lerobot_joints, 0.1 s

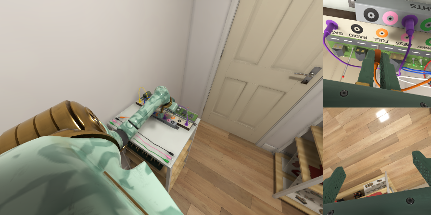R joints 18 140 -10 122 162 -87 39, 294 -398 421, 0 0 -100, 0 100 0, 110. L joints 14 28 10 98 58 -100 35, 499 437 98, 49 4 -87, -15 99 -3, 11. Torso joints 417. Base. Head 50 42. Camera 95 64 621, 48 57 -67, 77 -64 0
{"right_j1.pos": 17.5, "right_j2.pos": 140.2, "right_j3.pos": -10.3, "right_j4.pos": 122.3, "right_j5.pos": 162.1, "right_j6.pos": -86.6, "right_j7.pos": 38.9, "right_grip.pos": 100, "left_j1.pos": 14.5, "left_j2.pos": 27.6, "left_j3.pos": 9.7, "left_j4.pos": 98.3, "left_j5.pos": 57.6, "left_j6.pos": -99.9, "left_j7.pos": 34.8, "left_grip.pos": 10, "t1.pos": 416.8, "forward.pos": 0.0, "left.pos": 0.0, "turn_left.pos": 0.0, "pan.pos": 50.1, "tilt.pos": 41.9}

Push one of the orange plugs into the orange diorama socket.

{"right_j1.pos": 17.4, "right_j2.pos": 140.2, "right_j3.pos": -10.3, "right_j4.pos": 122.2, "right_j5.pos": 162.1, "right_j6.pos": -86.6, "right_j7.pos": 38.9, "right_grip.pos": 100, "left_j1.pos": 12.4, "left_j2.pos": 27.3, "left_j3.pos": 8.5, "left_j4.pos": 95.6, "left_j5.pos": 52.6, "left_j6.pos": -90.8, "left_j7.pos": 28.3, "left_grip.pos": 0, "t1.pos": 416.9, "forward.pos": 0.1, "left.pos": 0.0, "turn_left.pos": 0.0, "pan.pos": 50.1, "tilt.pos": 41.9}
